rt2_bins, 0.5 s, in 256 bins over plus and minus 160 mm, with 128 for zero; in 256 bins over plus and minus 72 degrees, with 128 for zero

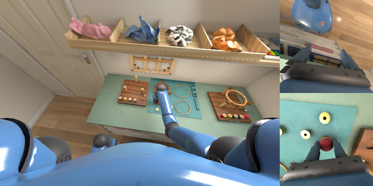R 528 -166 852, 0 0 -100, -12 99 0, 44. L 161 212 877, 0 0 -100, 0 100 0, 94. Base. Camera 100 0 1665, 55 0 -84, 0 -100 0

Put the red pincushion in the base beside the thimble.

0 129 173 156 128 128 137 162 128 128 128 128 128 128 0 128 128 128
